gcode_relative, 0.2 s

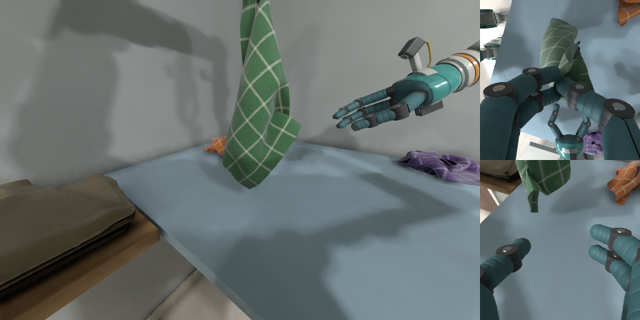R 549 -145 126, 0 86 -51, 100 0 -1, 59, tips 0 -39 146, 12 38 147, -12 38 147. L 522 54 329, -1 -1 -100, 100 -6 -1, 0, tips 0 5 144, 12 -8 147, -12 -5 145. Base. Head 10 22. Camera 193 16 174, 91 16 -38, 17 -98 0

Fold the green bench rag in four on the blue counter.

T1 G91 G1 X-1.8 Y0.9 Z-1.6 A2.2 B-0.1 C0.0 S59.5
